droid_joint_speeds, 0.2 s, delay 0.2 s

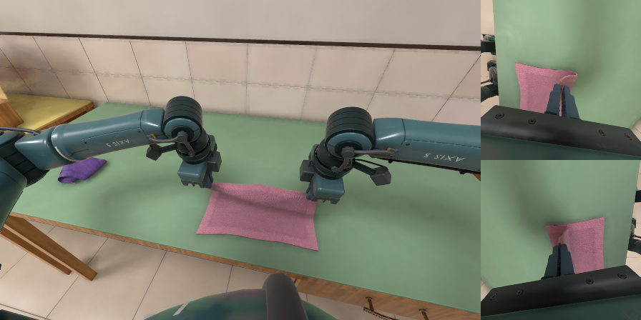R joints 96 36 -95 117 -100 84 -9, 430 -102 922, 24 0 -97, -97 -1 -24, 3. L joints 79 46 -75 122 -106 95 -18, 423 158 922, 24 -1 -97, 97 -1 24, 6. Torso joints 338. Base. Camera 113 15 1275, 75 14 -65, 18 -98 0

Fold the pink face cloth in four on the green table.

[-0.18, -0.04, -0.35, 0.56, -0.77, 0.01, 0.72, 1.00, -0.33, 0.16, -0.30, 0.57, -0.78, -0.08, 0.44, 0.93, 0.000, 0.000, 0.000, 0.00]
